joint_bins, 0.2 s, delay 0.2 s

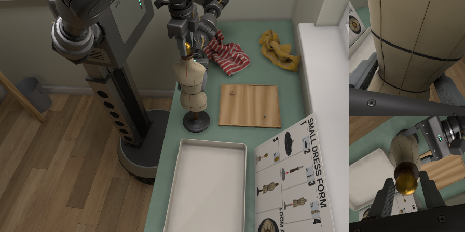R joints 138 22 -109 124 -64 37 -160, 398 -140 1206, 0 0 -100, 11 99 0, 39. L joints 53 21 -86 117 -9 -21 -123, 398 -143 1016, 16 -96 -23, -99 -16 0, 80. Torso joints 789. Camera 657 -746 1745, -31 51 -80, 93 33 -14

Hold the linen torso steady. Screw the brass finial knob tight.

127 128 131 128 126 128 213 65 128 128 128 129 128 128 128 171 127
